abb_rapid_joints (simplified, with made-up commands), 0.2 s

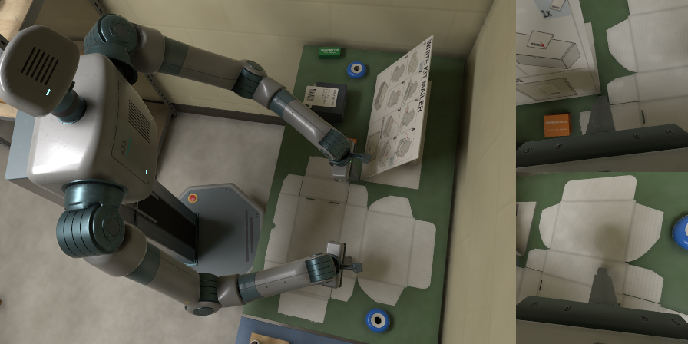R joints 14 14 -11 89 26 -79 24, 618 -233 23, 31 22 -92, -20 -93 -30, 0. L joints 40 11 -58 71 30 -75 33, 668 44 29, 25 -7 -97, -26 -97 0, 0. Torso joints 911. Camera 573 -472 1483, -15 36 -92, 98 -3 -17
T_ROB_R: MoveAbsJ [13.6,14.4,-10.6,88.6,26.2,-78.8,24.5], v10, fine, tool0;
T_ROB_R: g_MoveTo 0.0;
T_ROB_L: MoveAbsJ [39.8,10.8,-58.0,71.2,30.1,-75.0,33.1], v10, fine, tool0;
T_ROB_L: g_MoveTo 0.0;
Set_torso [910.8];

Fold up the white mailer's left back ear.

T_ROB_R: MoveAbsJ [13.5,14.1,-10.7,86.5,26.0,-76.7,23.7], v50, fine, tool0;
T_ROB_R: g_MoveTo 0.1;
T_ROB_L: MoveAbsJ [39.6,10.6,-58.0,70.4,29.9,-74.3,32.9], v20, fine, tool0;
